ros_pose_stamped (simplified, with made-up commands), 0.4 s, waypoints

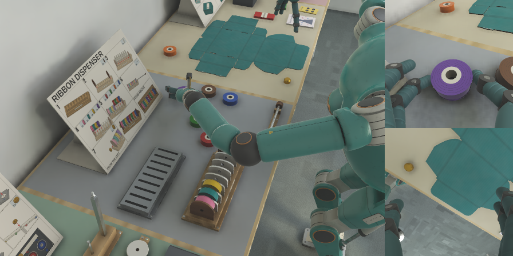R 380 -401 983, 0 0 -100, 57 -82 -1, 126, tips 0 -75 146, 12 74 147, -12 74 147. L 697 -57 809, 46 -75 -47, -89 -44 -16, 64, tips 0 40 146, 12 -54 146, -12 -29 146. Base. Camera 284 1079 1750, 23 -69 -68, -95 -31 -1
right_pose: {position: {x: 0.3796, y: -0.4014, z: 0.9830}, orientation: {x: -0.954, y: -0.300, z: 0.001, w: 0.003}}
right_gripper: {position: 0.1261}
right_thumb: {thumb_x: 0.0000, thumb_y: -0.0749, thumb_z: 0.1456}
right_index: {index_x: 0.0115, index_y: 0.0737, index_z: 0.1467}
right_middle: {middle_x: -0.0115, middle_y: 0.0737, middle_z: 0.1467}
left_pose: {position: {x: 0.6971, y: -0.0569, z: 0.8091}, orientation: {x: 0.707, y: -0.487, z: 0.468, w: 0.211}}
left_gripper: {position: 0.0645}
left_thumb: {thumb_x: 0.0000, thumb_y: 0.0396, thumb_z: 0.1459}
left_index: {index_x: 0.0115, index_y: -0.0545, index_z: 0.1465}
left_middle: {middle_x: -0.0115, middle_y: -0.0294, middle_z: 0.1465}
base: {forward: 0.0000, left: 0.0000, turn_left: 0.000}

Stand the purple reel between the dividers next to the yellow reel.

right_pose: {position: {x: 0.3795, y: -0.4011, z: 0.9832}, orientation: {x: -0.954, y: -0.301, z: 0.001, w: 0.001}}
right_middle: {middle_x: -0.0115, middle_y: 0.0736, middle_z: 0.1468}
left_pose: {position: {x: 0.6928, y: -0.0474, z: 0.8942}, orientation: {x: 0.707, y: -0.487, z: 0.468, w: 0.209}}
left_gripper: {position: 0.0485}
left_thumb: {thumb_x: 0.0000, thumb_y: 0.0321, thumb_z: 0.1452}
left_index: {index_x: 0.0115, index_y: -0.0547, index_z: 0.1466}
left_middle: {middle_x: -0.0115, middle_y: -0.0153, middle_z: 0.1430}
